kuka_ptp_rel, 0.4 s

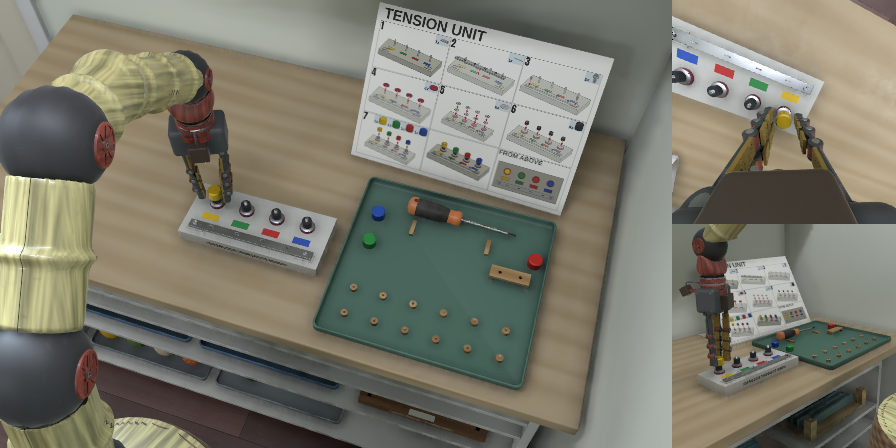R joints -29 15 30 86 0 49 167, 543 291 76, 0 0 -100, -67 74 0, 33. Torso joints 141. Camera 35 -401 1153, 44 35 -83, 60 -80 -3

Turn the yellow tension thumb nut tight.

PTP_REL {A1 0.19, A2 -0.15, A3 0.06, A4 0.14, A5 0.29, A6 -0.04, A7 -41.63}
